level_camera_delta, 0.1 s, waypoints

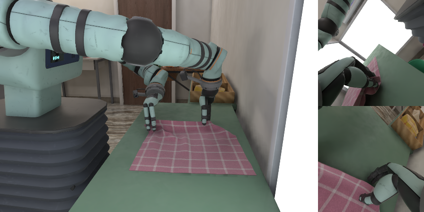R 140 271 714, -10 91 -39, 23 40 89, 37, tips 12 15 105, 18 64 106, 3 65 105. L -30 275 684, 3 91 -41, 10 40 91, 0, tips 10 -34 106, 18 -42 106, 2 -40 106. Base. Camera 297, 0 29 96, 100 1 0

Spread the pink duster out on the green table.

R499502498500500500492t500505500i500494500m500495500 L500499500500500500500t504476490i498516493m502507496 B500500500
